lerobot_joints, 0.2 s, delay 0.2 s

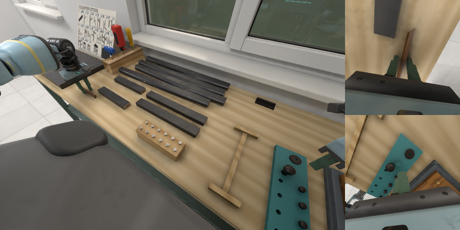R joints 122 42 -88 101 92 -93 8, 522 -203 90, 0 1 -100, 78 -63 -1, 0. L joints 116 87 -94 65 -86 82 -114, 393 721 17, 0 -2 -100, -100 2 0, 24. Torso joints 361. Base. Head 34 49. Camera 195 44 439, 54 37 -75, 57 -82 0
{"right_j1.pos": 122.3, "right_j2.pos": 42.1, "right_j3.pos": -87.9, "right_j4.pos": 101.1, "right_j5.pos": 92.4, "right_j6.pos": -92.7, "right_j7.pos": 8.1, "right_grip.pos": 0, "left_j1.pos": 115.8, "left_j2.pos": 86.6, "left_j3.pos": -94.0, "left_j4.pos": 64.7, "left_j5.pos": -85.7, "left_j6.pos": 82.4, "left_j7.pos": -113.6, "left_grip.pos": 22, "t1.pos": 360.6, "forward.pos": 0.0, "left.pos": 0.0, "turn_left.pos": 0.0, "pan.pos": 34.4, "tilt.pos": 48.7}

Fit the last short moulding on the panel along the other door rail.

{"right_j1.pos": 122.3, "right_j2.pos": 42.1, "right_j3.pos": -87.9, "right_j4.pos": 101.1, "right_j5.pos": 92.4, "right_j6.pos": -92.7, "right_j7.pos": 8.1, "right_grip.pos": 0, "left_j1.pos": 115.6, "left_j2.pos": 86.5, "left_j3.pos": -94.0, "left_j4.pos": 64.6, "left_j5.pos": -85.6, "left_j6.pos": 82.2, "left_j7.pos": -113.7, "left_grip.pos": 0, "t1.pos": 360.6, "forward.pos": 0.0, "left.pos": 0.0, "turn_left.pos": 0.0, "pan.pos": 34.4, "tilt.pos": 48.7}
